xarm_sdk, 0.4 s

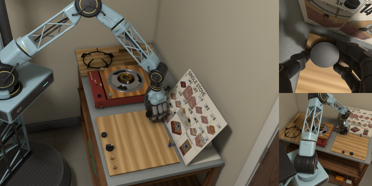R 703 361 39, 0 0 -100, 80 -60 0, 69, tips 0 -48 176, 30 32 179, 0 45 177, -30 31 178. Base. Camera 999 -851 1247, -23 72 -65, 93 37 8
arm.set_servo_cartesian([702.8, 360.6, 39.4, 180.0, -0.1, 53.3])
arm.set_gripper_position(387)
arm.move_thumb(0.0, -48.1, 176.2)
arm.move_index(30.3, 31.8, 178.6)
arm.move_middle(0.0, 44.6, 177.5)
arm.move_ring(-30.3, 31.4, 178.4)
base.move(0.0, 0.0, 0.0)

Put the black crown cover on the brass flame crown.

arm.set_servo_cartesian([686.4, 351.4, 39.2, 179.7, 0.2, 48.4])
arm.set_gripper_position(362)
arm.move_thumb(0.0, -45.2, 175.2)
arm.move_index(30.3, 30.2, 177.5)
arm.move_middle(0.0, 43.7, 177.7)
arm.move_ring(-30.3, 30.4, 177.4)
base.move(0.0, 0.1, 0.0)
